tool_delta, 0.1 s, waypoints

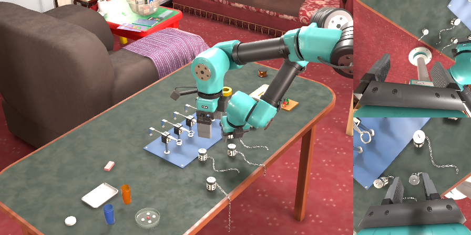R 154 1048 1501, -11 90 42, 97 1 24, 46. L 63 817 1233, 0 100 0, 35 0 94, 94. Camera 1140, -2 54 84, 100 4 0

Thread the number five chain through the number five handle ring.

R498500505497500507500 L500500500
